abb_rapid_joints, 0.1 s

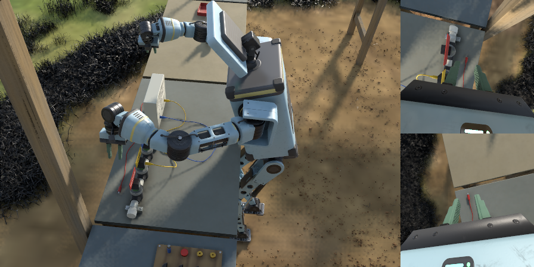R joints 109 38 -81 62 -118 107 109, 614 -427 256, 1 -43 -90, -100 0 -1, 34. L joints 110 35 -81 61 -111 106 110, 619 376 261, 1 31 -95, 100 -3 1, 34. Torso joints 473. Base. Camera 157 1410 1540, 6 -69 -73, -99 -10 1
T_ROB_R: MoveAbsJ [108.7,37.7,-81.5,61.6,-118.0,107.1,108.6], vmax, fine, tool0;
T_ROB_R: g_MoveTo 34.4;
T_ROB_L: MoveAbsJ [109.8,35.0,-81.1,61.1,-110.8,106.3,110.4], vmax, fine, tool0;
T_ROB_L: g_MoveTo 34.4;
Set_torso [472.8];
Set_base [0.0,0.0,0.0];

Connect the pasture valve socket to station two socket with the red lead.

T_ROB_R: MoveAbsJ [108.8,38.5,-81.3,63.6,-117.8,107.8,109.5], vmax, fine, tool0;
T_ROB_L: MoveAbsJ [109.8,36.1,-80.9,63.0,-110.6,106.7,111.1], vmax, fine, tool0;
Set_base [21.9,-8.7,0.0];
